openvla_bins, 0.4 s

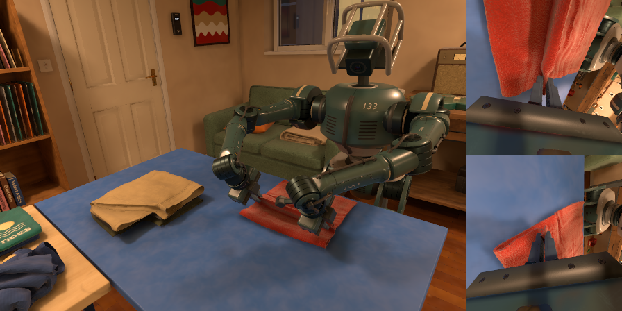R 80 137 963, 48 50 72, 46 -84 28, 5. L 257 186 817, 48 50 72, 46 -84 27, 8. Base. Camera 1311, -6 -93 -37

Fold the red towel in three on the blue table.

129 128 129 132 129 126 72 129 128 129 130 129 125 69 128 128 128
